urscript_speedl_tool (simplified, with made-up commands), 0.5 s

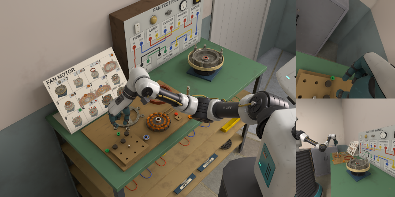R -153 913 859, 0 100 0, -92 0 -39, 10, tips 15 29 125, 15 64 125, 6 44 74, -10 40 66, -21 39 60. Base. Camera 1098, -3 67 74, 100 4 0

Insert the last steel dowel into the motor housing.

speedl(in_tool([0.007, -0.007, 0.048, -0.02, 0.00, 0.00]), a=5)
rq_move(229)
set_thumb([0.000, 0.000, 0.000])
set_index([0.000, 0.000, 0.000])
set_middle([0.000, 0.000, 0.000])
set_ring([0.000, 0.000, 0.000])
set_little([0.000, 0.000, 0.000])
set_base([0.000, 0.000, 0.000])
